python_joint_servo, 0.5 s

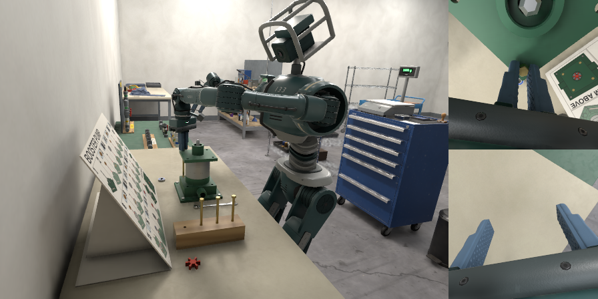R joints 135 113 -114 131 -118 101 -123, 316 -516 254, 35 -35 -87, -71 -71 0, 79. L joints 96 -5 -98 69 99 -85 -161, 455 -99 184, -2 0 -100, 81 58 -1, 12. Torso joints 433. Base. Camera 638 1021 523, -29 -91 -29, -95 29 4
right.servo_j([2.361, 1.973, -1.982, 2.281, -2.060, 1.755, -2.141])
right.gripper.move(0.079)
left.servo_j([1.678, -0.091, -1.706, 1.210, 1.736, -1.482, -2.805])
left.gripper.move(0.012)
torso.move(0.433)
base.move(0.000, 0.000, 0.000)

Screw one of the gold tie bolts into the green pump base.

left.servo_j([1.679, -0.092, -1.706, 1.210, 1.737, -1.481, -2.722])
left.gripper.move(0.027)
